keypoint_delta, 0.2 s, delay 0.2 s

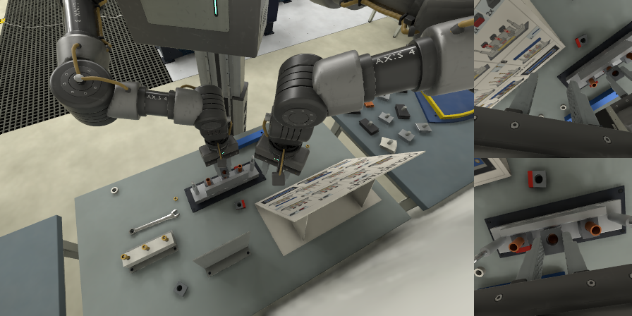R -52 629 347, 8 98 -16, -90 0 -43, 27. L 95 500 264, 0 100 0, -89 0 46, 42. Base. Camera 741, -1 85 53, 100 1 0

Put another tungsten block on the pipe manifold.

R494508514484495469533495493 L500500500 B500500500
